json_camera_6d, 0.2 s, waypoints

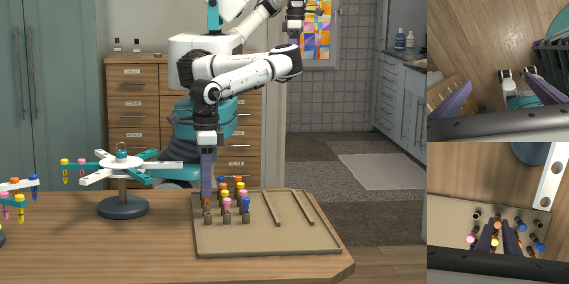R -19 126 1675, 0 97 25, -8 -25 96, 20. L 289 -272 2325, 0 97 25, -20 25 -95, 128. Base. Camera 620, 0 -97 -25
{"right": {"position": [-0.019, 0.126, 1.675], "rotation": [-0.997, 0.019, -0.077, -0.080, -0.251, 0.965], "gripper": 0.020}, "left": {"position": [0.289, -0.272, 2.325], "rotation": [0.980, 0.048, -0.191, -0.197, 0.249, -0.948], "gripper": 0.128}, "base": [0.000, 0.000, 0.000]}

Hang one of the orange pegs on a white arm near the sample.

{"right": {"position": [-0.019, 0.124, 1.675], "rotation": [-0.997, 0.019, -0.077, -0.080, -0.251, 0.965], "gripper": 0.000}, "left": {"position": [0.289, -0.272, 2.325], "rotation": [0.980, 0.048, -0.191, -0.197, 0.249, -0.948], "gripper": 0.128}, "base": [0.000, 0.000, 0.000]}
